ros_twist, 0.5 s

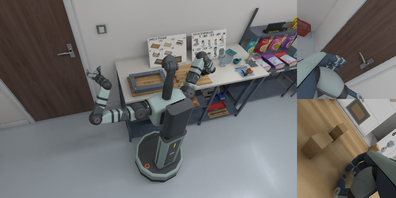R 330 -561 827, 1 1 -100, 98 -18 1, 12, tips 14 22 91, 15 57 92, 5 36 62, -8 34 56. L 463 396 1182, 93 -38 -5, -34 -88 34, 81, tips 13 10 103, 18 -89 104, 3 -89 105, -11 -90 102. Base. Camera -610 530 2081, 55 -32 -77, -46 -89 4

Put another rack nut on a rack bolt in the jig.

right_twist: {linear: {x: -0.001, y: 0.001, z: -0.001}, angular: {x: 0.00, y: 0.01, z: -0.03}}
right_gripper: {position: 0.005}
right_thumb: {thumb_x: 0.002, thumb_y: 0.010, thumb_z: -0.001}
right_index: {index_x: 0.002, index_y: -0.012, index_z: -0.002}
right_middle: {middle_x: 0.000, middle_y: 0.000, middle_z: 0.000}
right_ring: {ring_x: 0.000, ring_y: 0.000, ring_z: 0.000}
left_twist: {linear: {x: 0.000, y: 0.001, z: 0.000}, angular: {x: 0.00, y: 0.00, z: 0.00}}
left_gripper: {position: 0.081}
left_thumb: {thumb_x: 0.000, thumb_y: 0.000, thumb_z: 0.000}
left_index: {index_x: 0.000, index_y: 0.000, index_z: 0.000}
left_middle: {middle_x: 0.000, middle_y: 0.000, middle_z: 0.000}
left_ring: {ring_x: 0.000, ring_y: 0.000, ring_z: 0.000}
cmd_vel: {linear: {x: 0.000, y: 0.000}, angular: {z: 0.000}}
